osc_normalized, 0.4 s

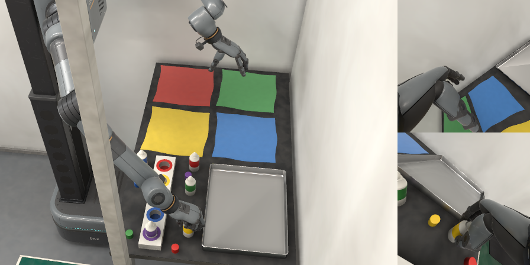R 511 -556 57, 0 0 -100, 100 0 0, 30, tips 17 22 123, 25 68 124, 6 69 124, -13 41 62. L 602 -76 344, 0 0 -100, -100 0 0, 96, tips 17 13 122, 29 -106 123, 6 -107 125, -18 -107 121. Base. Camera 587 -1446 1492, -4 68 -74, 100 9 2

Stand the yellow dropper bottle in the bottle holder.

[0.001, -0.001, 0.053, 0.000, 0.000, 0.000, 0.67, 0.000, 0.000, 0.000, 0.000, 0.000, 0.000, 0.000, 0.000, 0.000, -0.001, 0.006, -0.027, 0.000, 0.000, 0.000, 0.000, 0.000, 0.000, -1.00, 0.000, 0.000, 0.000, 0.000, 0.000, 0.000, 0.000, 0.000, 0.000, 0.000, 0.000, 0.000, 0.000, 0.000, 0.000]
